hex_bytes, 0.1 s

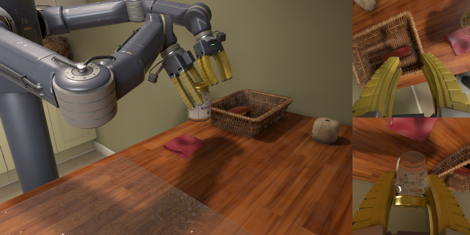R 68 236 715, 51 84 -18, 34 -1 94, 65. L 155 219 885, 33 90 -30, -83 13 -55, 46. Camera 397, -1 38 93, 100 1 0

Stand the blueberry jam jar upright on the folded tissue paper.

8E87F7848800800800809800800800800800800975
